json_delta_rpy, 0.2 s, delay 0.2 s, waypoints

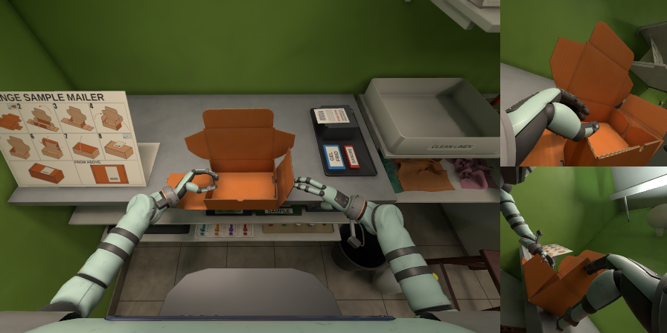R 359 -152 968, 38 72 -58, 27 51 82, 81, tips 13 -11 103, 18 88 105, 3 90 106. L 411 107 948, -1 -97 -23, -99 5 -16, 17, tips 19 -27 103, 17 -57 105, 4 -56 105. Base. Head 0 54. Camera 66 -1 1526, 57 0 -82, 0 -100 0

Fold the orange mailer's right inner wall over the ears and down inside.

{"right": {"position": {"x": 7.0, "y": 32.6, "z": 9.0}, "rotation": {"roll": 0.7, "pitch": -0.3, "yaw": 6.3}, "thumb": {"thumb_x": -0.1, "thumb_y": -0.1, "thumb_z": 0.3}, "index": {"index_x": 0.1, "index_y": 1.6, "index_z": -0.7}, "middle": {"middle_x": 0.1, "middle_y": -0.4, "middle_z": -0.1}}, "left": {"position": {"x": -1.4, "y": 0.7, "z": -4.3}, "rotation": {"roll": -0.6, "pitch": 0.9, "yaw": 0.1}, "grip": 0.29, "thumb": {"thumb_x": -6.4, "thumb_y": 5.2, "thumb_z": 0.7}, "index": {"index_x": 0.0, "index_y": 0.6, "index_z": 0.7}, "middle": {"middle_x": -1.0, "middle_y": -0.7, "middle_z": 0.1}}, "base": {"forward": 0.2, "left": 0.4, "turn_left": 0.0}, "head": {"pan": 0.2, "tilt": -0.1}}
